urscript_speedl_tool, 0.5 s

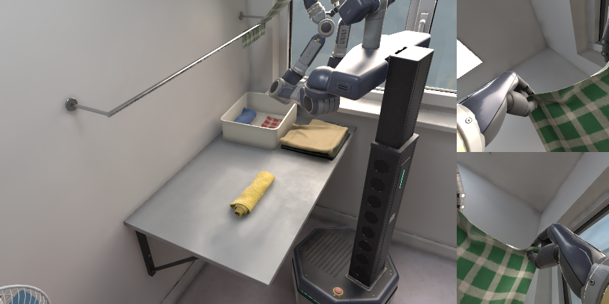R 332 274 1761, -92 -21 33, 19 -98 -11, 0, tips 16 42 122, 16 54 124, 7 45 62, -10 43 56, -22 42 51. L 235 272 1598, -74 -21 63, -18 98 11, 0, tips 14 -41 123, 17 -52 124, 6 -45 62, -10 -43 56, -22 -42 51. Base. Camera 1808, -4 56 83, 100 7 0

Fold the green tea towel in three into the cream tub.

speedl(in_tool([-0.001, 0.018, 0.003, -0.01, -0.01, 0.00]), a=5) # right
rq_move(255) # right
set_thumb([0.000, 0.000, 0.000]) # right
set_index([0.000, 0.000, 0.000]) # right
set_middle([0.000, 0.000, 0.000]) # right
set_ring([0.000, 0.000, 0.000]) # right
set_little([0.000, 0.000, 0.000]) # right
speedl(in_tool([0.000, -0.018, 0.001, 0.01, 0.02, 0.00]), a=5) # left
rq_move(255) # left
set_thumb([0.000, 0.000, 0.000]) # left
set_index([0.000, 0.000, 0.000]) # left
set_middle([0.000, 0.000, 0.000]) # left
set_ring([0.000, 0.000, 0.000]) # left
set_little([0.000, 0.000, 0.000]) # left
set_base([0.000, 0.000, 0.000])
